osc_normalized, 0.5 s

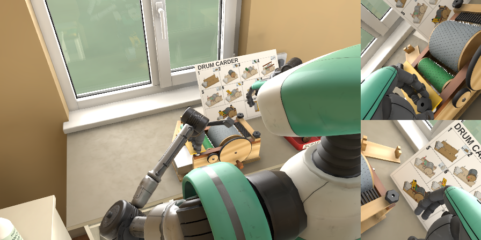R 597 -235 1013, -1 0 -100, 90 44 -1, 36, tips 15 22 125, 24 72 125, 6 73 125, -10 40 66, -21 39 60. L 475 76 990, 0 2 -100, -96 29 1, 18, tips 18 -30 124, 25 -64 125, 5 -62 124, -9 -40 61, -20 -39 55. Base. Camera -215 331 1655, 77 -22 -59, -31 -95 -5

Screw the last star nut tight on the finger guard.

[0.000, 0.000, 0.000, 0.000, 0.000, 0.000, 0.25, 0.000, 0.000, 0.000, 0.000, 0.000, 0.000, 0.000, 0.000, 0.000, 0.000, 0.000, 0.000, 0.000, 0.000, 0.000, 0.006, -0.010, -0.004, 0.007, 0.009, -0.913, 0.96, -0.015, -0.012, -0.005, 0.000, 0.000, 0.000, 0.000, 0.000, 0.000, 0.000, -0.005, -0.025, -0.006, -0.007, -0.014, 0.000, 0.000, 0.000]
